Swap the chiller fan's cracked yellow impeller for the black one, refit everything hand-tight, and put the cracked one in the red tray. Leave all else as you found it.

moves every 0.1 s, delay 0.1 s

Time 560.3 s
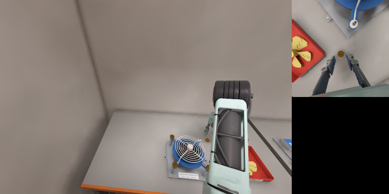C536 R614677381500600500410500543042e569554327

hold
hold
hold
R500510500
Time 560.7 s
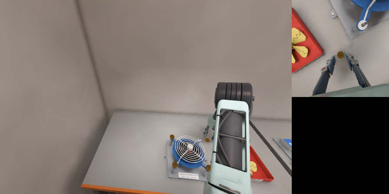C536 R614680382500600500406500533042e571556327

R499519500
R499519500
R500512500500500500478
R500505500
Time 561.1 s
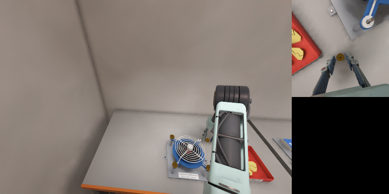C536 R613686381500600500406500533042e572559328

R500502500
hold
hold
hold
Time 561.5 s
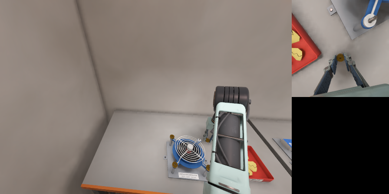C536 R614687382500600500406500533027e572560329

R500499500500497500500
R499489499500483500500
R498478499500467500500
R494471497500453500500e502476487
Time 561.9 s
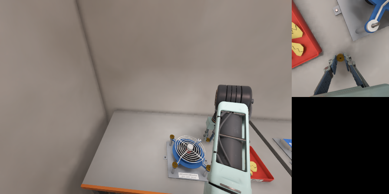C536 R613684381500600500401500516027e572559328

R489470495499445500500
R485468492499441500500
R482467489499441501500
R480468488499442501500
